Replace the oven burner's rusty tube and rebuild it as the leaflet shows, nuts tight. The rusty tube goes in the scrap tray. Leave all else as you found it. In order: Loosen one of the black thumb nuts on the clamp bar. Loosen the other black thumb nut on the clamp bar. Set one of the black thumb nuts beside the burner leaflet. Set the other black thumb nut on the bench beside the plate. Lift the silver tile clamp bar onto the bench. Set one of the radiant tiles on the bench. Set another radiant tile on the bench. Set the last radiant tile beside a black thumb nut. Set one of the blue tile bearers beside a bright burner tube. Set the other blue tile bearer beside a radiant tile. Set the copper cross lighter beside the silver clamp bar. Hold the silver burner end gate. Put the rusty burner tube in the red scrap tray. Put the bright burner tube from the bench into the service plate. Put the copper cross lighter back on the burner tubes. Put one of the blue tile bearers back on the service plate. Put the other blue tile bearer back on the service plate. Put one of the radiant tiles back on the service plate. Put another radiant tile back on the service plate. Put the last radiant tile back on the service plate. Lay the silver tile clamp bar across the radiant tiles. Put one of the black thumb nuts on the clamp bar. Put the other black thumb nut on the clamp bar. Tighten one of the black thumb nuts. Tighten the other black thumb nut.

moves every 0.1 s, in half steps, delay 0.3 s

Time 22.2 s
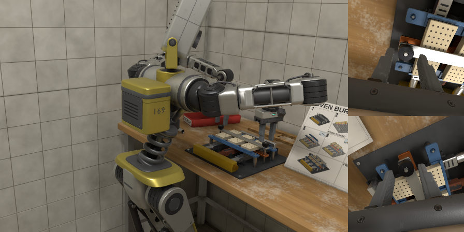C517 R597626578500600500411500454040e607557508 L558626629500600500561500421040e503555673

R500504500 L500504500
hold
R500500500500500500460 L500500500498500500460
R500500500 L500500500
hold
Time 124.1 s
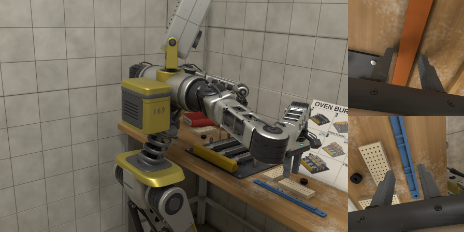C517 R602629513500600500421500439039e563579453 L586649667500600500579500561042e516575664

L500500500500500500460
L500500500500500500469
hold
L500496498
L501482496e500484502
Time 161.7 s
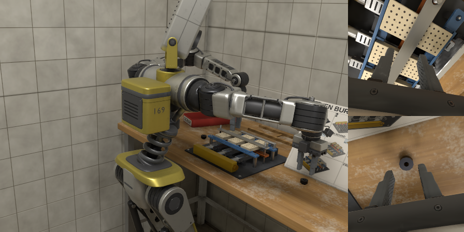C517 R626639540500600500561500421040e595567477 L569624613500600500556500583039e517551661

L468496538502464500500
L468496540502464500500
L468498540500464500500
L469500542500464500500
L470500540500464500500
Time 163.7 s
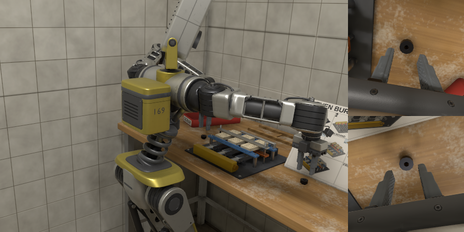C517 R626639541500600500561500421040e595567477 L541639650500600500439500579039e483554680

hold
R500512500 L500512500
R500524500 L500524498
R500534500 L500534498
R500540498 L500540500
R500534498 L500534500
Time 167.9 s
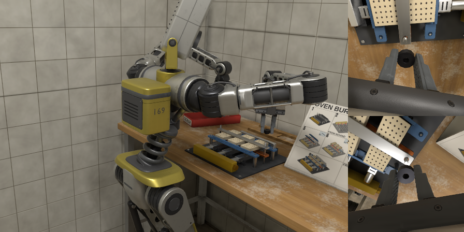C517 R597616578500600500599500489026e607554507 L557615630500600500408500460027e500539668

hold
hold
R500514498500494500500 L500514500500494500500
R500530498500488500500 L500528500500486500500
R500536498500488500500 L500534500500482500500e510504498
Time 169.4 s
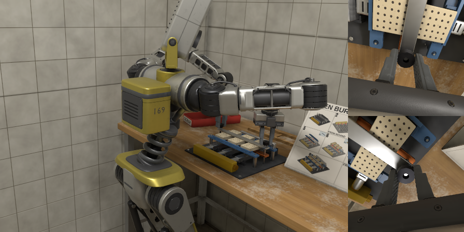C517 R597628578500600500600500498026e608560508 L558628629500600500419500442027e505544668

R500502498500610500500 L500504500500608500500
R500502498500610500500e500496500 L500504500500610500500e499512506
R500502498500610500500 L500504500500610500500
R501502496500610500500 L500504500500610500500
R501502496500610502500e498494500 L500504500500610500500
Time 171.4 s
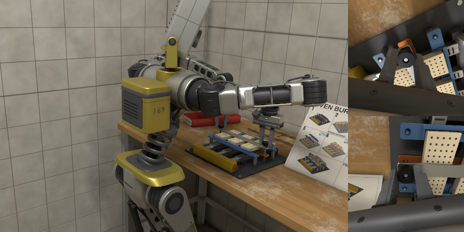C517 R597628578501600501434500575026e608557509 L558628629500600500598500479027e503557673

R497502495500608502500e498494500 L500504500500610500500
R497502495500610502500 L500504500500610500500e500502500
R499502496500610502500 L500504500500608500500
R498502498500610502500 L500504500500608500500
R498502498500602500500 L500504500500602500500
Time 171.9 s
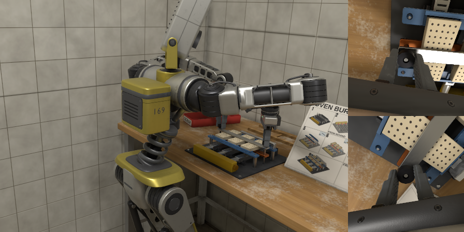C517 R597628578501600500530500595026e607555509 L558628629500600500532500405027e503558673

R498502498500564500500 L500504500500564500500
L500504500500524500500
hold
hold
R498502498500500502511 L500504500500500500510
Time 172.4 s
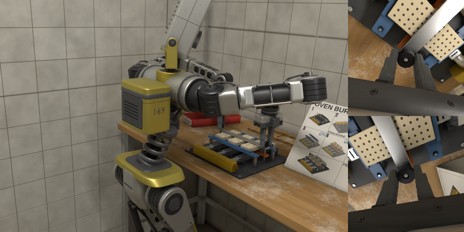C517 R597628578501600500590499544026e607555509 L558629629500600500455500411027e503559673

hold
R500500498500500500500
hold
R500500500500492500500 L500500500500492500500
R500500502500454500500 L500500500500454500500
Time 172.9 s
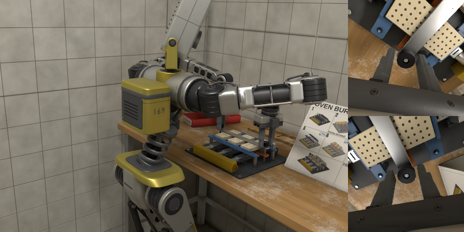C517 R597629578500600500590500544037e607555509 L558629629500600500454500411037e503560673

R500500500500414500500e500498500 L500500500500414500500e500492500
R500500500500396500500 L500498500500396500500
R500500500500392500500 L500498500500392500500
R500500500500392500500 L500500500500392500500e500492498
R500500500500392500500e500500498 L500500500500392500500
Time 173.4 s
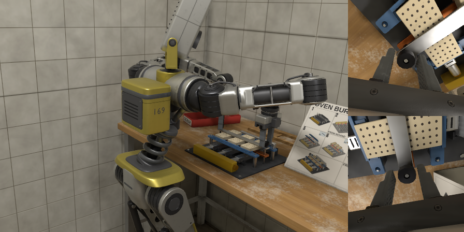C517 R597629578500600500562500578037e607555509 L558629629500600500497500400037e503558673

R500500500500390500500 L500500500500392500500
R500500500502390500500 L500500500500392500500
R500500500500392500500 L500500500500392500500
R500500500500392500500e500498502 L500500500500392500500e500490498
R500500500500392500500 L498500500500392500500
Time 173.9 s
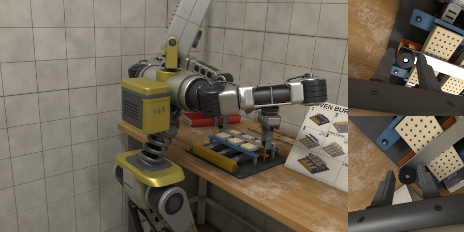C517 R597629578500600500463500593037e607557508 L558629629500600500584500446037e503557673

R500500500500392500500 L500500500500392500500
R500500500500392500500 L500500498500392500500
R500500500500392500500e500500500 L500500500500392500500e501488496
R500500500500392502500 L500500500500392500500
R500498500500392502500 L500498500500392498500
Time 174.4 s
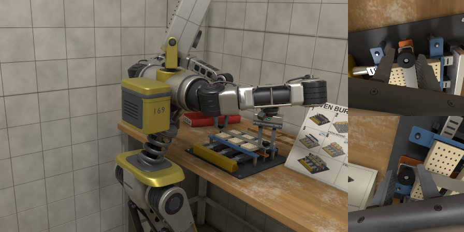C517 R597629578500600500401500516037e608558508 L558629629500600500589500546037e504555672

R500500500500392500500e500500500 L500500500500392500500
R500500500500392500500 L500500500500392500500
R500500500500392500500 L500500500500390500500e503486494
R500500500500392500500 L500500500500392500500
R500500500500392500500 L500500500500392500500
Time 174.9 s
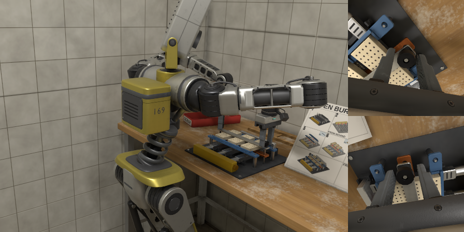C517 R597629578500600500436500423037e608558508 L558629629500600500506500600037e504552671

R500500500500392500500e500500502 L500500500500392500500
R500500500500392500500 L500500500500392500500
R500500500500392500500 L500500500500392500500e503482492
R500500500500392500500 L500500500500392500500
R500500500500392500500 L500498500500392500500
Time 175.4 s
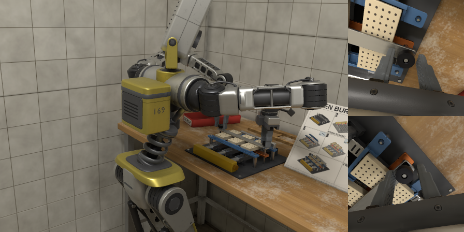C517 R597628578500600500534500406037e608559508 L558629629500600500417500556037e504549670

R500500500500392500500e499500504 L500500500500392500500
R502500500500400500500 L500500500500398502500
R502500500500438500500 L500498500500438500500
R500500500500478500500 L500500500500480500500
hold
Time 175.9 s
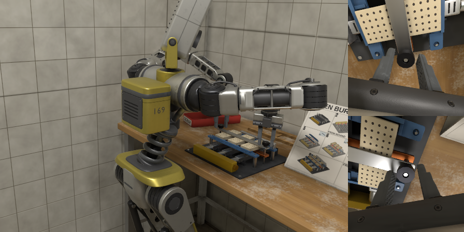C517 R597628578500600500598500481037e608559508 L558629629500600500410500457037e505545668

R500500500500500500463 L500500500500500500463
hold
L500500500
hold
R498500500500508500500 L500500500500508500500
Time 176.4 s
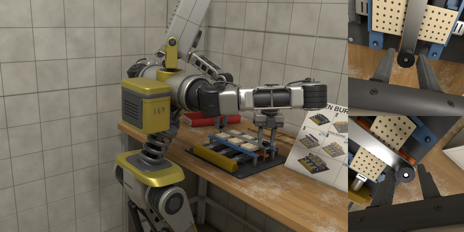C517 R597628578500600500600500499026e608560508 L558629629500600500419500441027e505544668

R498500500500546500500 L500500500500546500500
R498500500500588500500e499496504 L500500500500588500500
R500500500500606500500 L500500500500604500500
R500500500500608500500 L500500500500608500500e499512504
R500500498500608500500 L500500500500608500500
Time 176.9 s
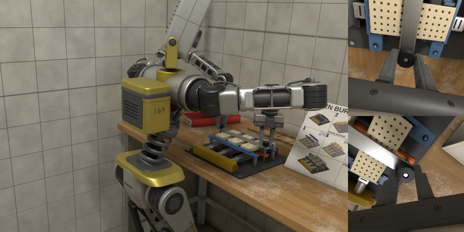C517 R597628578500600500597500475026e608559508 L558629629500600500407500463027e505546669

R500500498500608500500e499494504 L500500500500608500500
R502500498500608500500 L500500500500608500500
R502500498500608500500 L500500500500608500500
R503500496500610500500e498496500 L500500500500608500500
R503500496500610500500 L500500500500608500500e498508502
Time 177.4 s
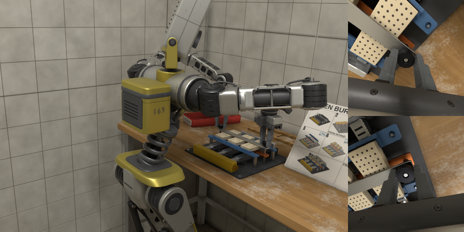C517 R597628578500600500528500404026e608559508 L558629629500600500421500561027e504549670

R503500496500608500500 L500500500500608500500
R503500494500608500500 L500500500500610500500
R501500494498608500500e500498500 L500500500500610500500
R501500494498610500500 L500500500500608500500
R501500494498610500500e498490498 L500500500500608500500
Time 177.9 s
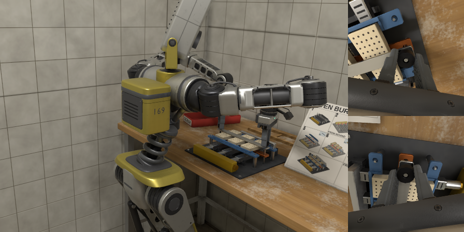C517 R597629579500600501432500427026e608558508 L558629629500600500512500599027e504553672

R499500492498608500500 L500500500500608500500e500508502
R499500492498608500500 L500500500500608500500
R499500494498608502500 L500500500500608500500
R497500493498608502500 L500500500500608500500e498502502
R497500493498608502500 L500500500500608500500
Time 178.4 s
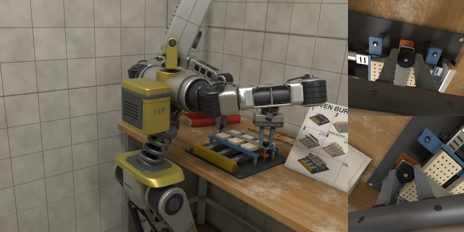C517 R597629579500600501403500522026e607556509 L558629629500600500592500540027e503555672

R497500493498608502500 L500500500500608500500
R497500493500610502500 L500500500500608500500
R497500495500610502500e498490500 L500500500500608500500
R497500495500608502500 L500500500500608500500
R497500495500608502500 L500500500500610500500e500502500
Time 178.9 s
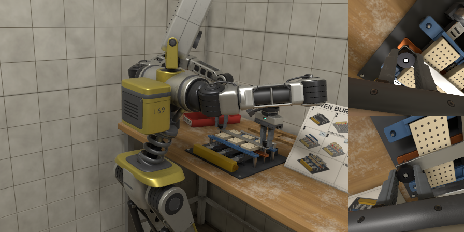C517 R597629578501600501470500595026e607557508 L558629629500600500581500441027e503557673

R496500497500608502500 L500500500500610500500
R496500497500608502500 L500500500500608500500
R496500497500600502500 L500500500500600500500
R496500497500562502500 L500500500500562500500
L500500500500522500500
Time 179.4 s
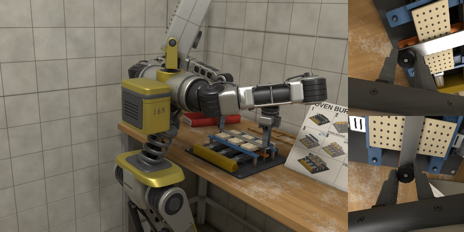C517 R597629578501600500567499574026e607556509 L558629629500600500490500400027e503559673

R498500500500504500500
hold
hold
R498500500500498502511 L500500500500500500510
hold
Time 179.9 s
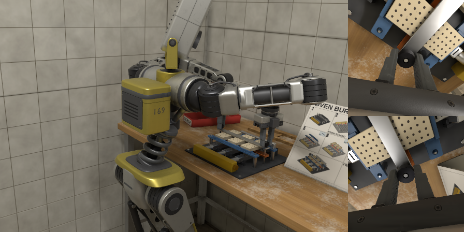C517 R597629578501600500590499543026e607556509 L558629629500600500454500411027e503560673

hold
hold
R500500500500492500500e500494502 L500500500500492500500
R500500500500454500500e500494500 L500500500500454500500
R500500500500414500500 L498502498500412500500
